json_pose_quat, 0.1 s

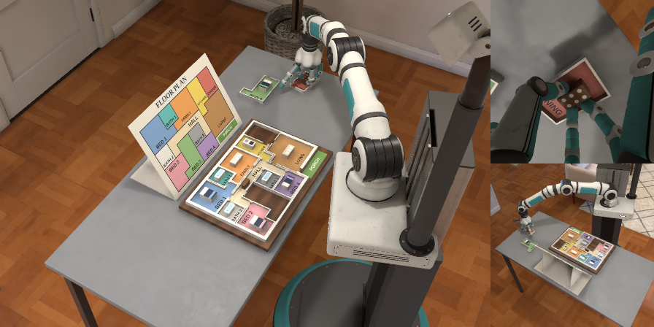R 293 -686 25, 0 0 -100, -86 52 0, 23, tips 0 -21 147, 113 -37 129, 11 15 147, -11 15 147, -113 -36 129. Base. Camera 238 1097 1505, 11 -66 -75, -99 -17 0
{"arm": {"position": [0.293, -0.686, 0.025], "rotation": [0.001, -0.491, 0.871, 0.001], "gripper": 0.023, "thumb": [0.000, -0.021, 0.147], "index": [0.113, -0.037, 0.129], "middle": [0.011, 0.015, 0.147], "ring": [-0.011, 0.015, 0.147], "little": [-0.113, -0.036, 0.129]}, "base": [0.000, 0.000, 0.000]}

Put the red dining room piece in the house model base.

{"arm": {"position": [0.293, -0.686, 0.028], "gripper": 0.007, "thumb": [0.000, -0.010, 0.141], "index": [0.105, -0.034, 0.136], "middle": [0.006, 0.009, 0.143], "ring": [-0.007, 0.008, 0.143], "little": [-0.107, -0.034, 0.134]}}
